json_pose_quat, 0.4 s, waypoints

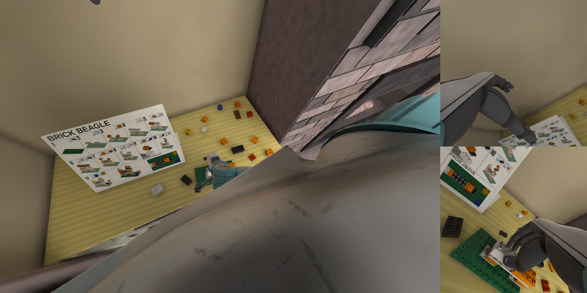R 301 -124 797, 1 1 -100, 95 -32 1, 19, tips 15 28 124, 24 61 125, 6 64 125. L 541 -31 1323, 0 0 -100, -100 0 0, 96, tips 15 12 123, 21 -106 124, 4 -106 125. Base. Camera 99 -34 1416, 40 -25 -88, -53 -85 0
{"right": {"position": [0.301, -0.124, 0.797], "rotation": [0.000, 0.811, 0.585, 0.005], "gripper": 0.019, "thumb": [0.015, 0.028, 0.124], "index": [0.024, 0.061, 0.125], "middle": [0.006, 0.064, 0.125]}, "left": {"position": [0.541, -0.031, 1.323], "rotation": [0.001, 0.707, -0.707, 0.001], "gripper": 0.096, "thumb": [0.015, 0.012, 0.123], "index": [0.021, -0.106, 0.124], "middle": [0.004, -0.106, 0.125]}, "base": [0.000, 0.000, 0.000]}

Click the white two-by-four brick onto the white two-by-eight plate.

{"right": {"position": [0.296, -0.131, 0.786], "rotation": [0.021, 0.817, 0.577, 0.017], "gripper": 0.004, "thumb": [0.017, 0.044, 0.119], "index": [0.023, 0.056, 0.123], "middle": [0.006, 0.055, 0.122]}, "left": {"position": [0.542, -0.031, 1.323]}}
